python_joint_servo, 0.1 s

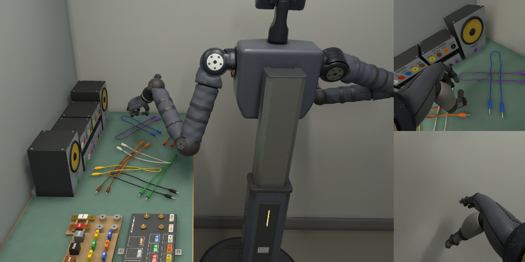R joints 21 73 -71 138 -47 -67 105, 448 -253 203, 71 0 -71, 71 0 71, 96, tips 15 -12 123, 21 106 124, 4 106 125, -13 107 122, -28 104 102. L joints -22 14 49 130 10 -86 53, 286 549 136, 28 -5 -96, -16 -99 0, 10, tips 18 -29 106, 18 -64 107, 6 -44 74, -10 -40 66, -21 -39 59. Torso joints 832. Base. Camera -1297 324 929, 88 -3 -48, -2 -100 2
right.servo_j([0.372, 1.281, -1.233, 2.404, -0.812, -1.171, 1.832])
right.gripper.move(0.096)
right.move_thumb(0.015, -0.012, 0.123)
right.move_index(0.021, 0.106, 0.124)
right.move_middle(0.004, 0.106, 0.125)
right.move_ring(-0.013, 0.107, 0.122)
right.move_little(-0.028, 0.104, 0.102)
left.servo_j([-0.382, 0.242, 0.850, 2.268, 0.178, -1.501, 0.927])
left.gripper.move(0.010)
left.move_thumb(0.018, -0.029, 0.106)
left.move_index(0.018, -0.064, 0.107)
left.move_middle(0.006, -0.044, 0.074)
left.move_ring(-0.010, -0.040, 0.066)
left.move_little(-0.021, -0.039, 0.059)
torso.move(0.832)
base.move(0.000, 0.000, 0.000)

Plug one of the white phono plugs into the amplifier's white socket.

right.servo_j([0.371, 1.280, -1.233, 2.404, -0.813, -1.172, 1.831])
left.servo_j([-0.408, 0.198, 0.772, 2.234, -0.030, -1.475, 1.240])
left.move_thumb(0.018, -0.029, 0.107)
left.move_ring(-0.010, -0.040, 0.067)
